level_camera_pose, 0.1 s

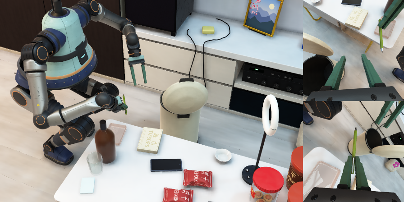R -148 1322 1457, 34 74 58, 86 -49 11, 9. L -70 1290 1619, 17 81 -56, -95 -1 -31, 45. Camera 1857, 0 66 75, 100 1 0
R463830614534574558586451511009 L483822655517581444405499469045

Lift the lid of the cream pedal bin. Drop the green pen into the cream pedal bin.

R474832621537570561581444516000 L483823655517581443404500471045
